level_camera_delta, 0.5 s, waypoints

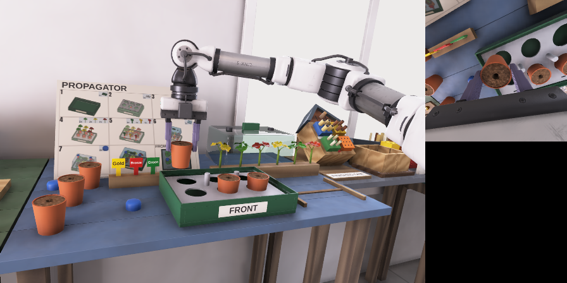R -66 171 703, 0 100 0, 98 0 21, 55. Base. Camera 301, 2 21 98, 100 -8 0

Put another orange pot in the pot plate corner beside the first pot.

R656505551499500501490
